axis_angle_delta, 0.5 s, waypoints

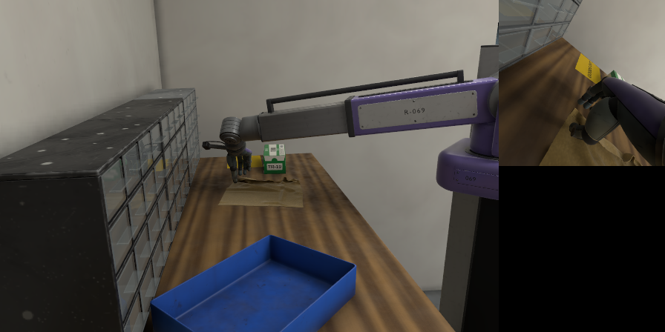R 201 -740 26, -11 -9 -99, -79 -59 14, 40, tips 15 20 122, 21 75 123, 4 75 123, -12 75 120, -28 77 107. Camera 1093 163 423, -70 -66 -28, -68 73 -3

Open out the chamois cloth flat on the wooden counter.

position: -0.3 -0.2 0.9; gripper: 4.1; thumb: 0.0 0.1 0.0; index: 0.0 0.1 0.0; middle: 0.0 -0.1 0.0; ring: 0.0 -0.1 0.0; little: 0.0 0.0 0.0
